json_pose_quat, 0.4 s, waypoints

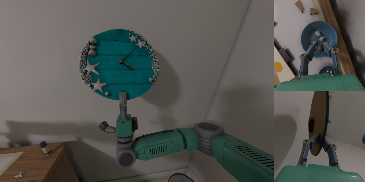R 428 6 394, 30 0 95, -95 1 30, 6. L 499 848 57, 8 45 -89, 99 -16 0, 25. Base. Head -7 23. Camera 136 -6 534, 91 -11 -40, -12 -99 0
{"right": {"position": [0.428, 0.006, 0.394], "rotation": [0.702, 0.110, 0.107, 0.695], "gripper": 0.006}, "left": {"position": [0.499, 0.848, 0.057], "rotation": [0.150, -0.741, -0.630, -0.178], "gripper": 0.025}, "base": [0.000, 0.000, 0.000], "head": [-0.122, 0.407]}

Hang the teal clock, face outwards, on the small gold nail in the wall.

{"right": {"position": [0.459, 0.053, 0.434], "rotation": [0.705, 0.082, 0.082, 0.699], "gripper": 0.000}, "left": {"position": [0.493, 0.798, 0.137]}, "head": [-0.123, 0.411]}
